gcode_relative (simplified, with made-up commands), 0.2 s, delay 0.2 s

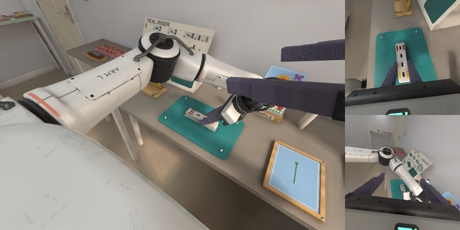R 393 51 347, 35 84 -42, 93 -34 10, 128. L 527 167 23, 1 58 -82, 100 -2 0, 33. Base. Camera 132 47 463, 55 41 -73, 59 -81 0

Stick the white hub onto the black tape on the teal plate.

T2 G91 G1 X0.2 Y-0.2 Z5.0 A0.0 B0.0 C0.0 S0.0
